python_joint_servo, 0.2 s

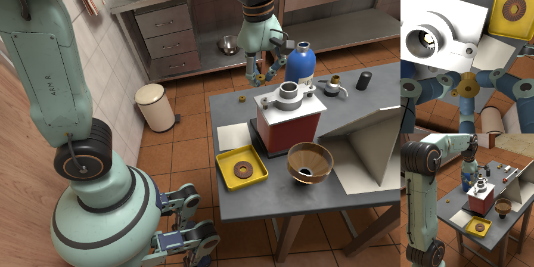R joints 8 1 98 2 67 -158, 426 -54 248, 4 0 -100, -86 51 -4, 19, tips 0 -17 146, 16 10 146, -15 9 146. Torso joints 143. Base. Camera 150 -438 583, 15 66 -73, 89 -41 -20
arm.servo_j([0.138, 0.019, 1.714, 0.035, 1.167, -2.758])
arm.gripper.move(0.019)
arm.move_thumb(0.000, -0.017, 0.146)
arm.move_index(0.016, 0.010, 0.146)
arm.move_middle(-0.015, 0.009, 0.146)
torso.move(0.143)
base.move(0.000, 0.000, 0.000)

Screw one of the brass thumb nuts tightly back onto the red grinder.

arm.servo_j([0.186, 0.036, 1.738, 0.044, 1.120, -2.924])
arm.gripper.move(0.005)
arm.move_thumb(0.000, -0.001, 0.138)
arm.move_index(-0.003, -0.002, 0.134)
arm.move_middle(0.002, -0.001, 0.135)
